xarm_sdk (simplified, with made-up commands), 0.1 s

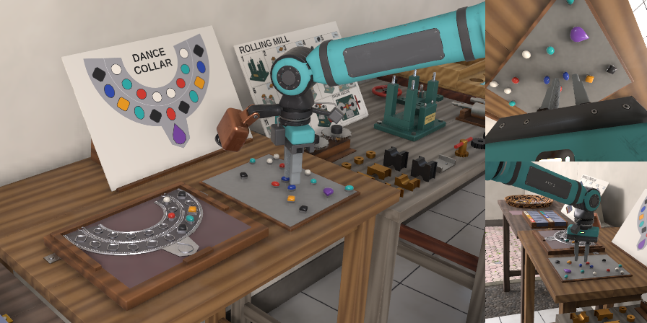R 689 29 864, 0 0 -100, -67 74 0, 24. Camera 255 1126 1450, 40 -81 -43, -89 -45 1
arm.set_servo_cartesian([688.7, 28.7, 864.4, 179.8, -0.2, -137.7])
arm.set_gripper_position(185)

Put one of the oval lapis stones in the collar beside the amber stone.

arm.set_servo_cartesian([688.6, 29.4, 852.8, 179.8, -0.2, -137.7])
